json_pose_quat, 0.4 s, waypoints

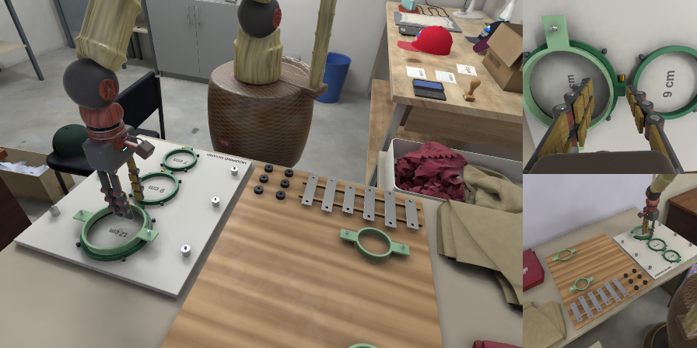R 616 98 59, 0 0 -100, -94 -35 0, 46. Base. Camera 832 615 559, -62 -45 -64, -61 79 4
{"arm": {"position": [0.616, 0.098, 0.059], "rotation": [0.000, 0.822, -0.570, 0.001], "gripper": 0.046}, "base": [0.000, 0.000, 0.000]}

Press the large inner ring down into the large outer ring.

{"arm": {"position": [0.631, 0.104, 0.071], "rotation": [0.000, 0.822, -0.570, 0.002], "gripper": 0.099}}
